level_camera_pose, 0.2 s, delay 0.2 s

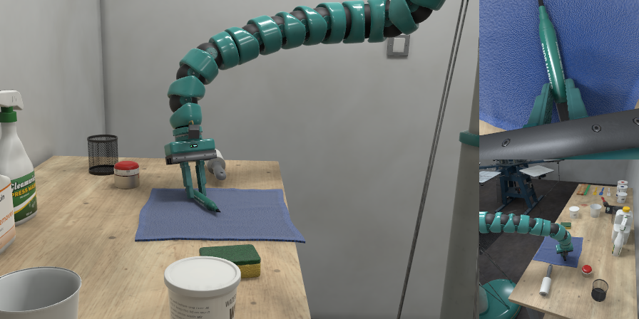R -93 372 1156, 17 94 -30, -88 0 -48, 20. Camera 395, 1 24 97, 100 -2 0
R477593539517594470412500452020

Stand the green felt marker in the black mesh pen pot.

R474580541515595471413499451000
